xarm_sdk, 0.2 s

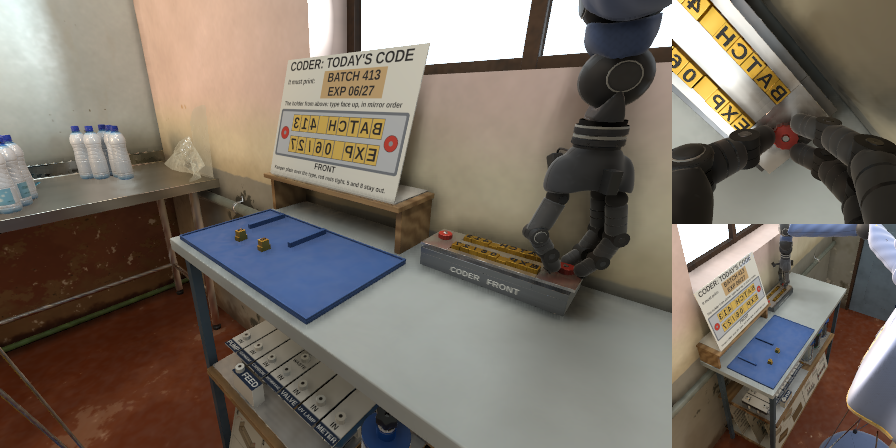R 884 -466 69, 1 1 -100, 77 -64 0, 13, tips 0 -20 176, 15 15 178, -15 17 177. Base. Camera 313 -606 320, 58 73 -36, 78 -63 -2
arm.set_servo_cartesian([884.0, -465.6, 68.8, 179.7, -0.6, 50.5])
arm.set_gripper_position(75)
arm.move_thumb(0.0, -19.9, 175.8)
arm.move_index(15.2, 15.2, 177.7)
arm.move_middle(-15.2, 16.7, 177.4)
base.move(0.0, 0.0, 0.0)

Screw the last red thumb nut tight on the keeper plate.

arm.set_servo_cartesian([882.9, -466.5, 66.7, 179.8, -0.7, 50.0])
arm.set_gripper_position(0)
arm.move_thumb(0.0, -10.6, 172.6)
arm.move_index(15.2, 7.5, 175.0)
arm.move_middle(-15.2, 7.5, 174.5)
base.move(0.0, -0.1, 0.0)
